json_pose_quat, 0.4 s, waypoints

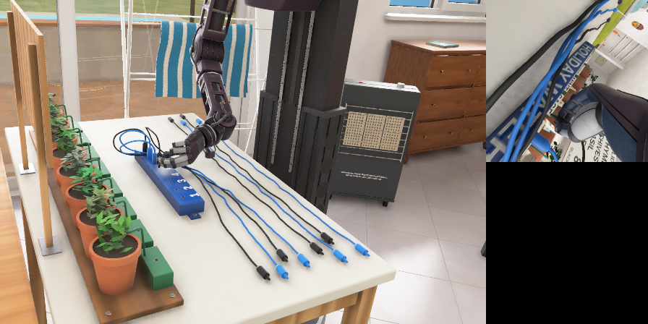R 398 -17 59, 84 -50 -20, 50 86 -7, 8, tips 14 28 104, 20 50 105, 6 49 105, -8 36 47, -19 35 42. Base. Camera 1025 857 536, -66 -63 -40, -72 69 9
{"arm": {"position": [0.398, -0.017, 0.059], "rotation": [0.602, 0.179, 0.755, -0.190], "gripper": 0.008, "thumb": [0.014, 0.028, 0.104], "index": [0.020, 0.050, 0.105], "middle": [0.006, 0.049, 0.105], "ring": [-0.008, 0.036, 0.047], "little": [-0.019, 0.035, 0.042]}, "base": [0.000, 0.000, 0.000]}

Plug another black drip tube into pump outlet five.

{"arm": {"position": [0.397, -0.017, 0.055], "rotation": [0.607, 0.186, 0.751, -0.181], "gripper": 0.000, "thumb": [0.015, 0.044, 0.098], "index": [0.019, 0.042, 0.102], "middle": [0.005, 0.041, 0.101], "ring": [-0.009, 0.036, 0.047], "little": [-0.018, 0.035, 0.042]}}
